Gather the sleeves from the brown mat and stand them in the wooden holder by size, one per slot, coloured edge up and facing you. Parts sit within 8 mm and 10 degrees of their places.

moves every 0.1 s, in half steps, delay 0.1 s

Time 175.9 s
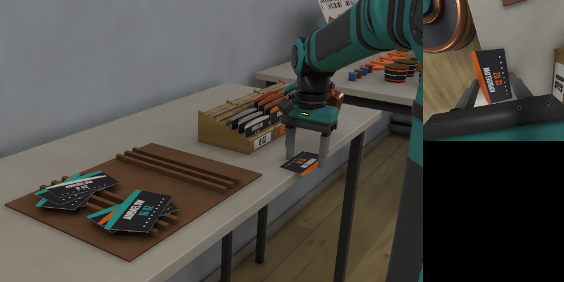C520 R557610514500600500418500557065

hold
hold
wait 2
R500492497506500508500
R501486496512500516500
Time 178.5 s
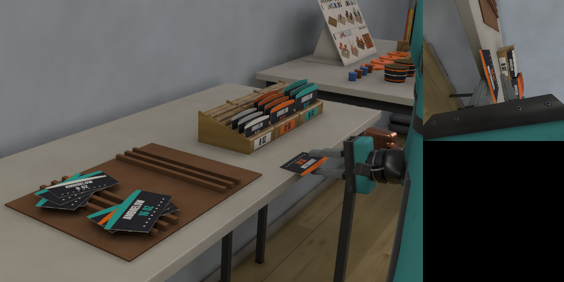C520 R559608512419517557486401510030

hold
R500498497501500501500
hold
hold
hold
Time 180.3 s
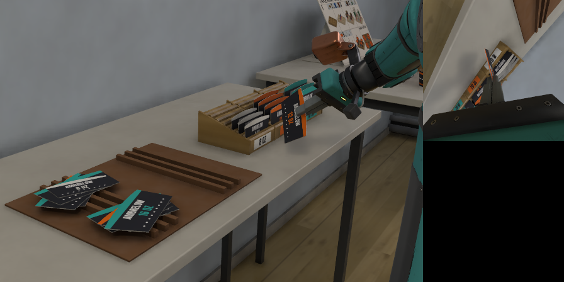C520 R553585530436563544424453456000

R475462566525432431500
R475464569521430433500
R475466569518426436500
R472468569513422439500
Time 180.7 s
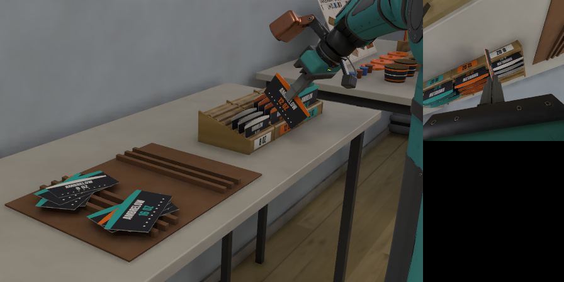C520 R548578543453583532440497420000

R472470569510418442500
R470472568505416445500
R472476566501414446500
R473478565496412451500
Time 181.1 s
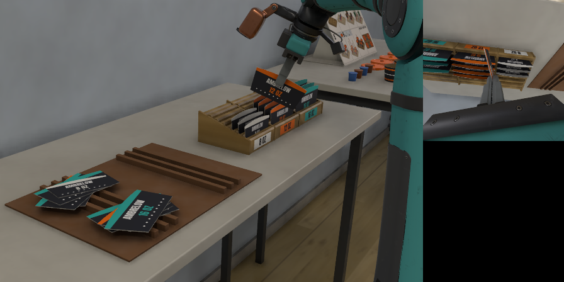C520 R543574555472594519486515402000

R473482562492410455500
R474484561491408462500
R477486558492406468500
R480490557492404476500
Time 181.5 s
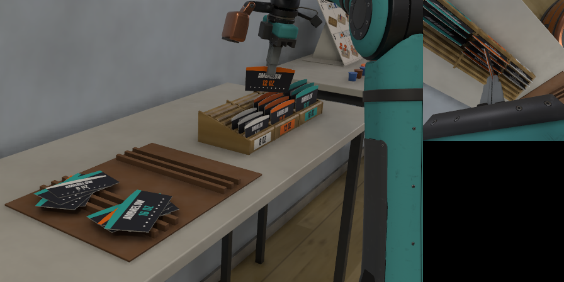C520 R539571566491599506541509409000

R483492555494408483500
R486500544497430492500
R490506532498456496500
R494506516
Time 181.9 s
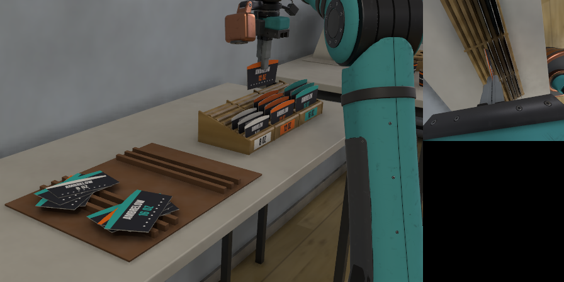C520 R536571575499600500579501439000

hold
hold
hold
R501518499
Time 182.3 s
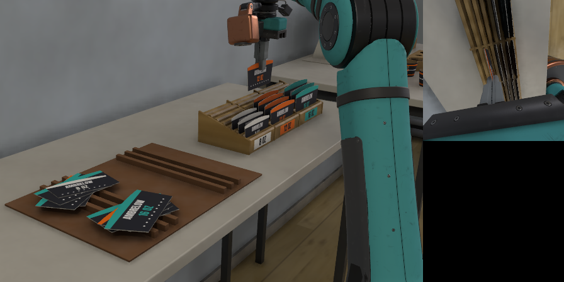C520 R535572577500600500582500443000

R501538499
R501550499
R501550496
R501544496
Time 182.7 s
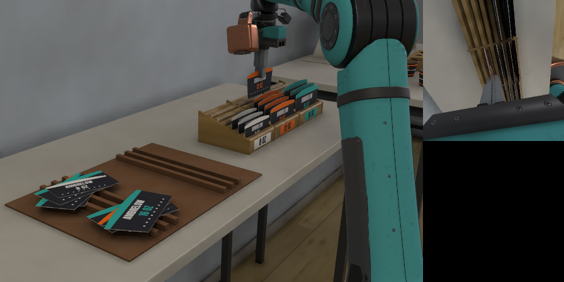C520 R535578577500600500582500443000

R501542496
R500538497
R500536497
R500528497
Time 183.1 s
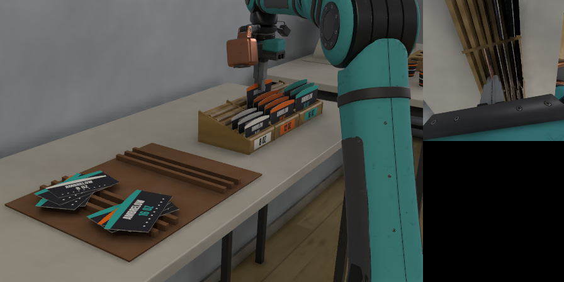C520 R535585577500600500582500443000

R500518497
hold
R501502499500498500510
hold
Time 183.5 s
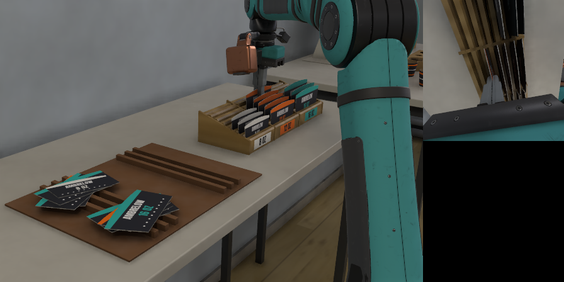C520 R535589577500600500582500443000

hold
hold
hold
hold
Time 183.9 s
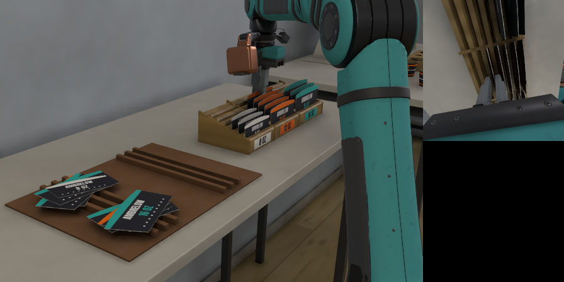C520 R535589577500600500583500444010

hold
R500484497
R498470493
R487450469
R475442439500498500500
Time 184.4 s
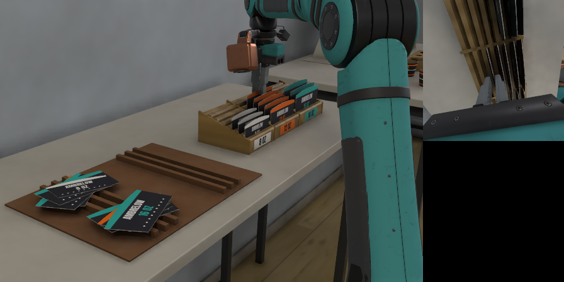C520 R535586576500600500583500444010

R456452397501494499500
R442474368501488499500
R433494349500486500500
R430506343500484500508
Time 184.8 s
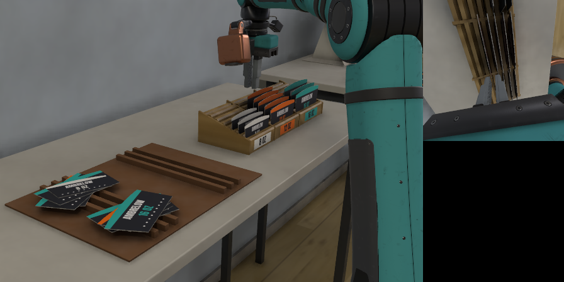C520 R528580560501600500585500447010

R429512340499486501500
R428514339499486501515
R429516337499488501500
R428516339499488501513
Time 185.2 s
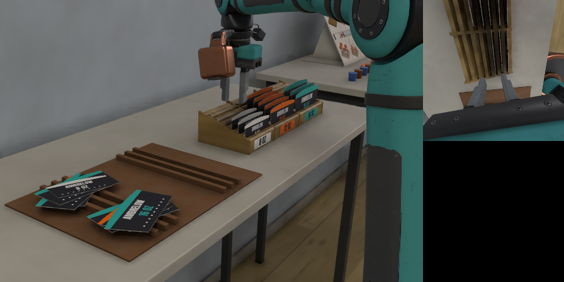C520 R514583531500600501589500455032

R428518339499488501500
R428518339499486501512
R428520339499486501500
R428522339499488501511
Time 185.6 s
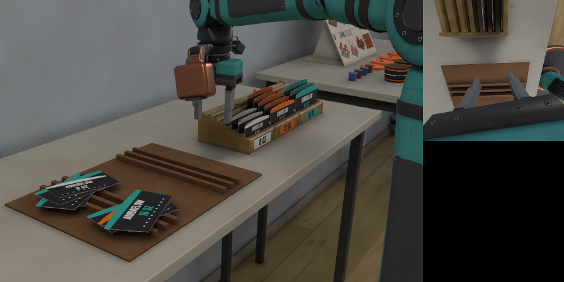C520 R503586508500600501592500461057

R428524339499488501500
R428524339499488501510
R428526342499486501500
R430528343499486501500
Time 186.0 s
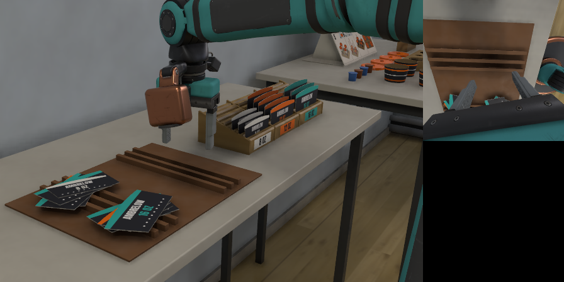C520 R491590481500600501595500467078

R430530346499484501500
R433532351497486500500
R441534369497488500500
R453536394
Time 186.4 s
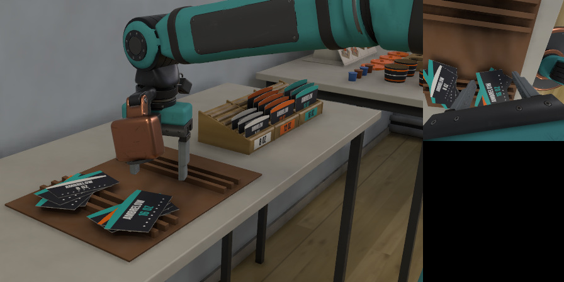C520 R480596456501600501597499475078

R470530432497496503500
R486526462
R494514486
hold
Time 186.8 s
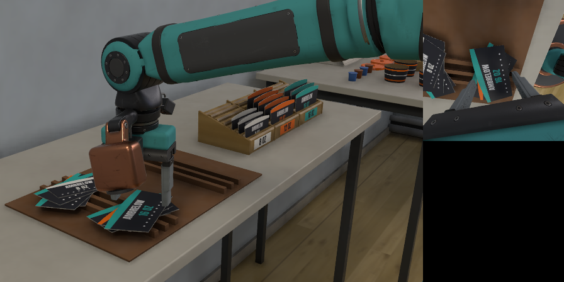C520 R475601445500600501597500478078

hold
hold
R500508500
R499518499
R499520499
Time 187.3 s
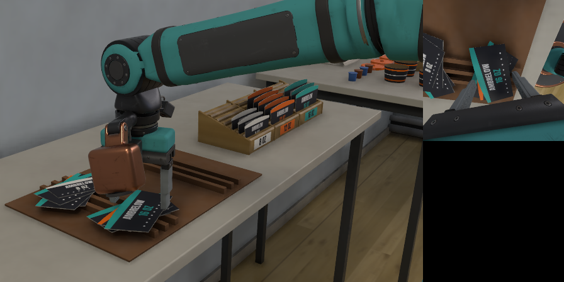C520 R475602445500600500598500478078

R499514499
R501506499
hold
hold
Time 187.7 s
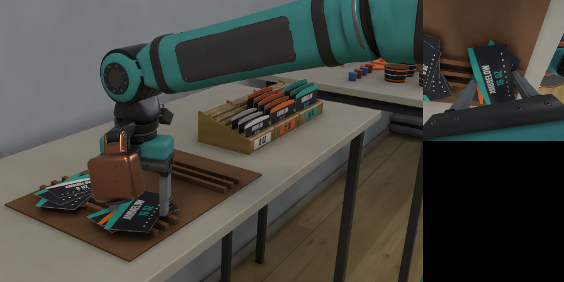C520 R474605445500600500598500478078

hold
R501498499500500500492
hold
hold
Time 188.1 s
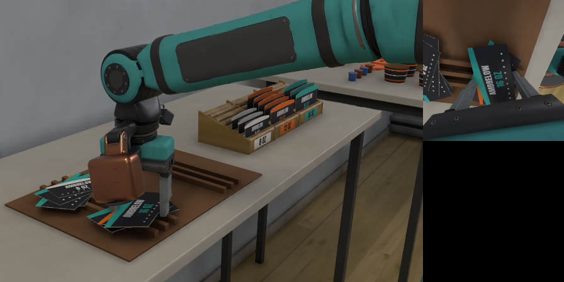C520 R474605445500600500598500478078

hold
R501498501500500500492
hold
R503498500500500500492
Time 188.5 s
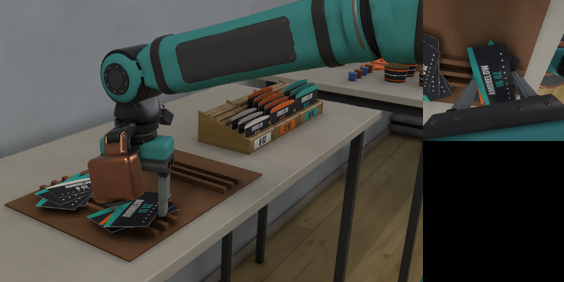C520 R474605445500600500597500478074

R501498499
hold
hold
hold
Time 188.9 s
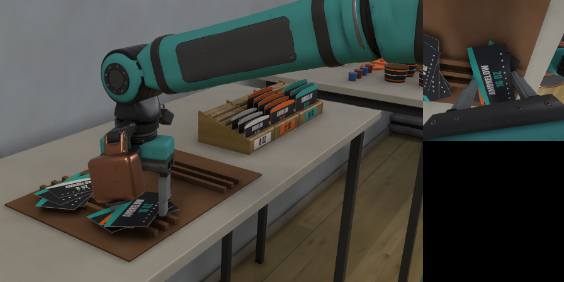C520 R474605445500600500597500478074

hold
hold
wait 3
R501492499
R504482501
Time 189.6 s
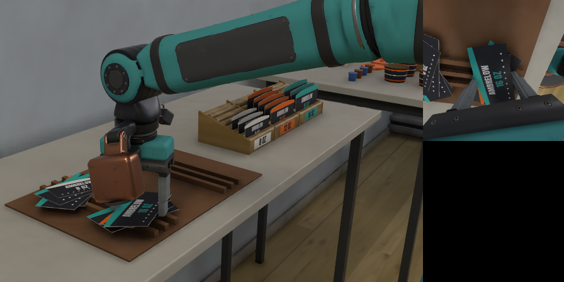C520 R474605445500600500597500478074

R521472516500508500500
R538466532500520500500
R557472550500548500500
R568480557501574499500
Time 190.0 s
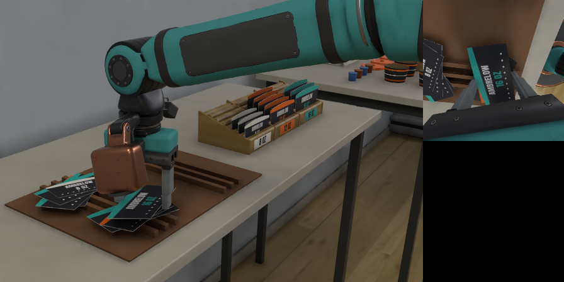C520 R478601448500600499596500472074

R570490559501594499500
R569494558501602499500
R569496558501604499500
R569496558501604499500
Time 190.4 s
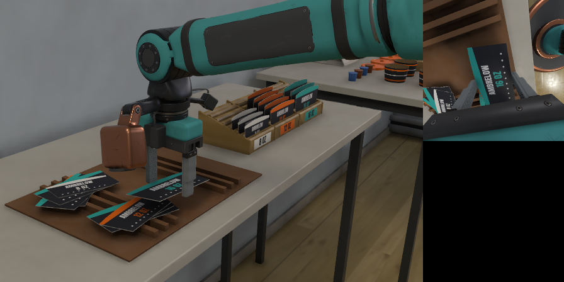C520 R488599456500600499574500433074

R572498561501604499500
R575498563503604500500
R578500566503604500500
R581500569501604499500
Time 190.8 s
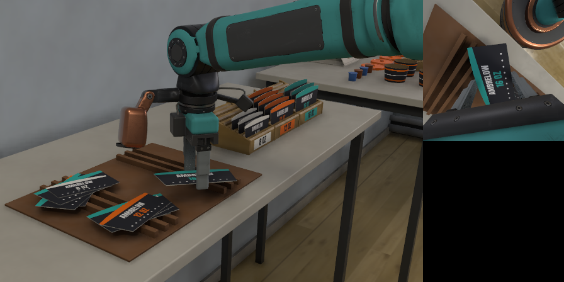C520 R499599467500600499522499403074

R582502570501604499500
R582502570501604499500
R584504569501602499500
R584504569501602499500
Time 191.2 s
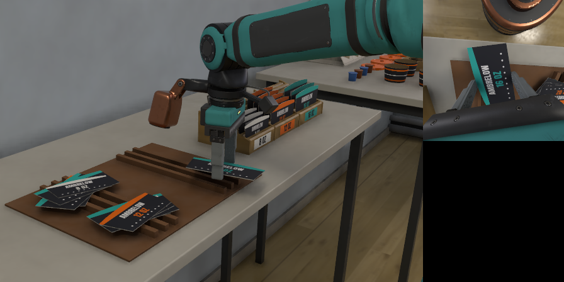C520 R512599478499600499463499407074

R584506569501602499500
R584506569501604499500
R582508567501604499500
R581508563501604499500
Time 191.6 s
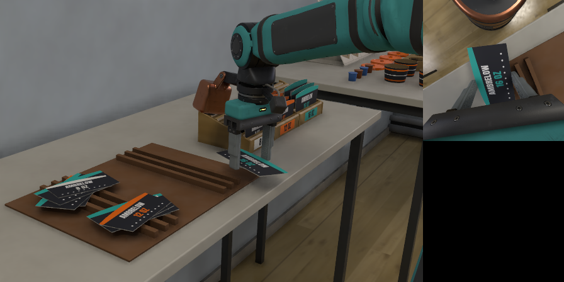C520 R526601490499600499417499444074

R578508560500604497500
R575508558500604497500
R575510558500602497500
R575514558501600499500
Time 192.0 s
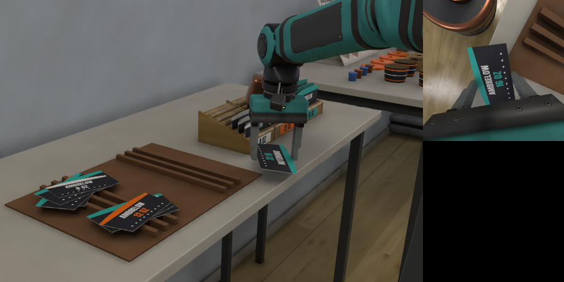C520 R539602500499600499400499501074

R575518558501584499500
R572520555501564499500
R557524544500538497500
R539526528
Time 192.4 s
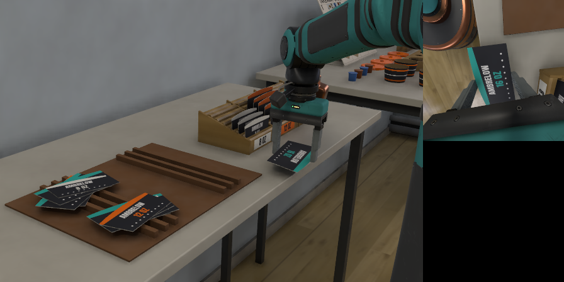C520 R551605510499600500413499550074

R522522515
R509516505
R503508500
R500504497500500500511
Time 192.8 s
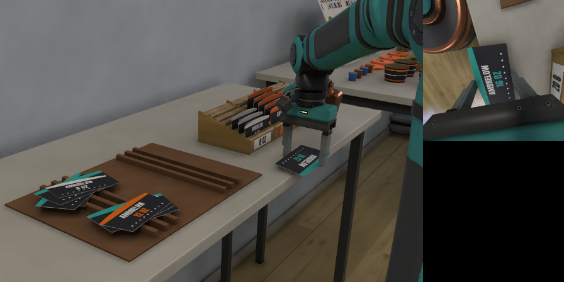C520 R556609514500600500418500557074

hold
R500498497
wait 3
R501492499507500507500
R503486497512500516500
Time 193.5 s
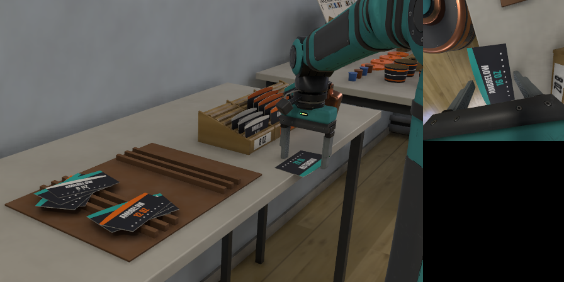C520 R556610514500600500418500557085

R504480496521500527500
R507480493526500537500
R508482491530500544500
R512486490532500545497
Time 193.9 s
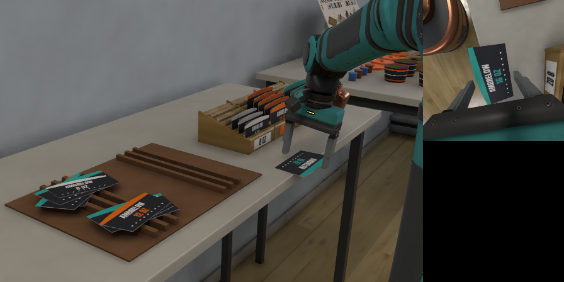C520 R556608514487599509418485556085

R515490489532500545500
R516494488533500544492
R518498486532500545500
R518498486532500545491
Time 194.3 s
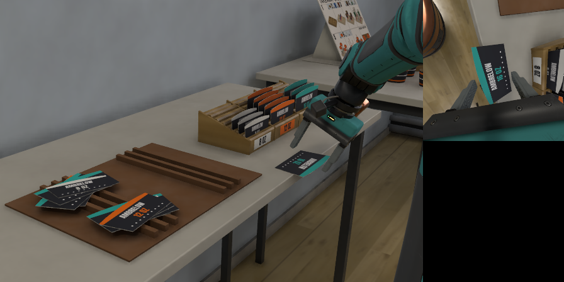C520 R559606512459587527428451549076

R516500488532500545500
R514502488532500545492
R512504490532502545500
R510506493532502545489
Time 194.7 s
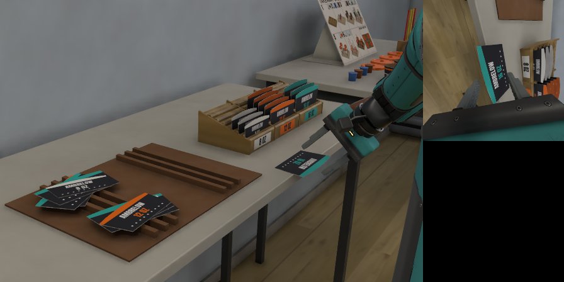C520 R561607511441570539442429539059

R507506495532500545500
R501506499532500545489
R494502503530500547500
R488498508529500545493
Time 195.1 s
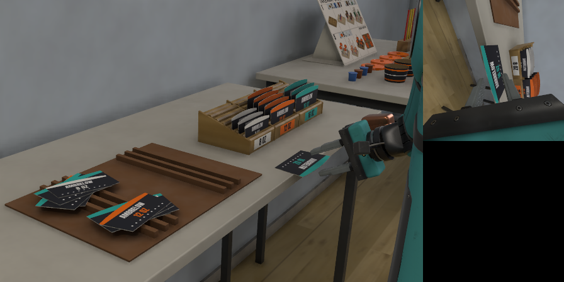C520 R562608510426545550463411525037

R485494511527500538500
R484496512521500530500
R488496508512500519500
R492498503506500511470
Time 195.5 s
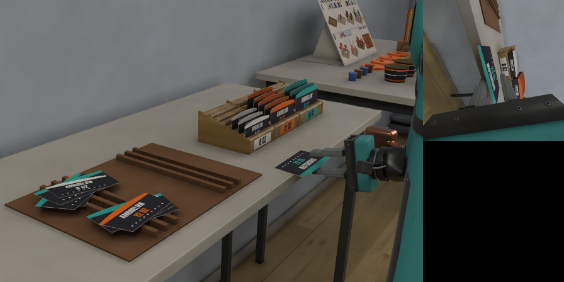C520 R560608512419519555484402510030

R499496499
hold
hold
hold
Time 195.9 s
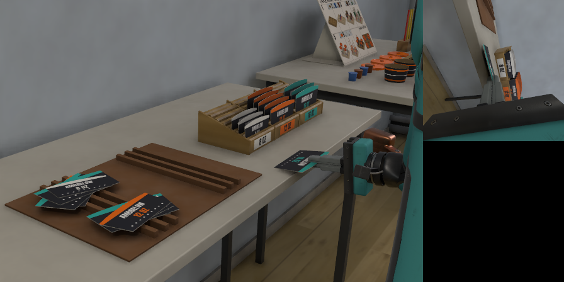C520 R559608512418513556489401508000

hold
R500484497
R500470503501500496500
R501444523506496476500
R505426545512492454500
